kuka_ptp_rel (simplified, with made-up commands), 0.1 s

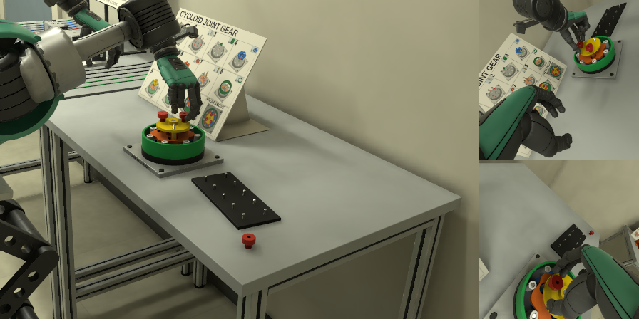R joints 116 -1 -114 70 97 -106 148, 522 -18 962, 1 0 -100, 9 -100 0, 42, tips 11 14 125, 23 70 126, 6 71 125, -10 40 65, -22 40 59. L joints 122 88 -103 124 101 -62 -7, 431 262 1022, 0 0 -100, -74 67 0, 36, tips 15 -21 125, 24 -72 126, 6 -72 125, -10 -40 66, -21 -39 59. Torso joints 236. Base. Camera -218 -1182 1469, 57 71 -41, 80 -59 7

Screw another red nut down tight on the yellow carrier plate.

R: PTP_REL {A1 0.15, A2 0.08, A3 -0.04, A4 0.29, A5 -0.23, A6 0.13, A7 -0.23}
R: GRIP(33.4)
L: GRIP(36.4)
